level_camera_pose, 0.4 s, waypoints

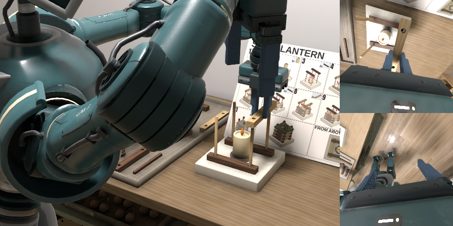R 106 292 729, 0 100 0, 26 0 -96, 110. L 220 617 1264, 0 100 0, 84 1 -54, 19. Base. Camera 799, 0 44 90, 100 1 0
R527573432500600500526500404110 L555654566500600500584501446019 B500500500

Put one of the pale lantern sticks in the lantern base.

L555669566499600500584501446000
